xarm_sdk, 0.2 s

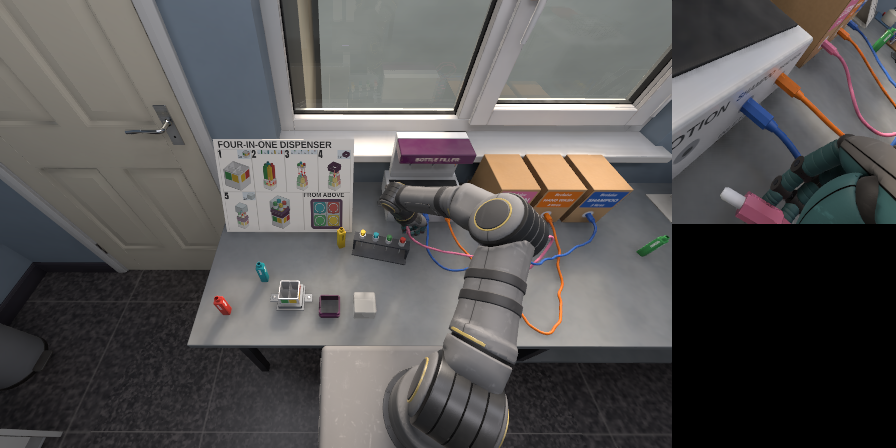R 552 -71 49, 15 14 -98, 0 -99 -14, 9, tips 11 28 104, 20 50 105, 4 49 104. Base. Head 0 52. Camera 15 159 773, 61 0 -79, 0 -100 0
arm.set_servo_cartesian([552.3, -71.1, 49.2, -172.0, -8.4, -1.3])
arm.set_gripper_position(99)
arm.move_thumb(11.2, 27.7, 104.0)
arm.move_index(20.4, 50.2, 105.3)
arm.move_middle(4.1, 49.2, 104.4)
base.move(0.0, 0.0, 0.0)
head.move(0.1, 52.0)

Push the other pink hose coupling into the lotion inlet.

arm.set_servo_cartesian([552.3, -70.3, 47.4, -172.0, -8.6, -1.2])
arm.set_gripper_position(0)
arm.move_thumb(14.7, 49.8, 95.0)
arm.move_index(18.0, 38.1, 100.6)
arm.move_middle(4.6, 39.6, 100.0)
